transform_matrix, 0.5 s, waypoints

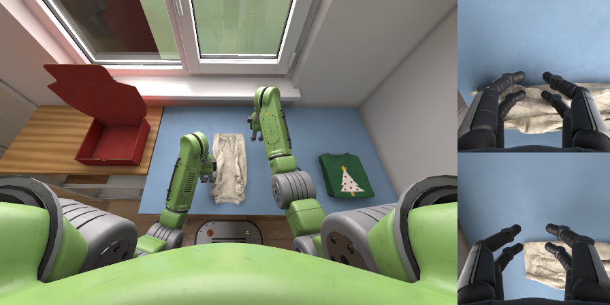R 559 -131 80, 14 0 -99, -99 0 -14, 40, tips 18 -28 147, 18 28 147, -18 27 147, -18 -27 147. L 367 85 32, -1 -11 -99, 100 0 -1, 27, tips 18 22 147, 18 -22 147, -18 -22 147, -18 22 147. Base. Head 0 62. Camera 97 0 747, 47 0 -88, 0 -100 0
right matrix: 0.002 -0.990 0.140 0.559 -1.000 -0.002 0.002 -0.131 -0.002 -0.140 -0.990 0.080; gripper: 0.040; thumb: 0.018 -0.028 0.147; index: 0.018 0.028 0.147; middle: -0.018 0.027 0.147; ring: -0.018 -0.027 0.147
left matrix: -0.002 1.000 -0.007 0.367 0.994 0.002 -0.105 0.085 -0.105 -0.007 -0.994 0.032; gripper: 0.027; thumb: 0.018 0.022 0.147; index: 0.018 -0.022 0.147; middle: -0.018 -0.022 0.147; ring: -0.018 0.022 0.147
base: 0.000 0.000 0.000
head: 0.000 1.082

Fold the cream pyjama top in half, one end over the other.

right matrix: 0.002 -0.991 0.137 0.560 -1.000 -0.002 0.002 -0.131 -0.002 -0.137 -0.991 0.080; middle: -0.018 0.028 0.147; ring: -0.018 -0.028 0.147
left matrix: -0.003 1.000 -0.008 0.367 0.995 0.002 -0.104 0.079 -0.104 -0.008 -0.995 0.036; gripper: 0.028; middle: -0.018 -0.021 0.147
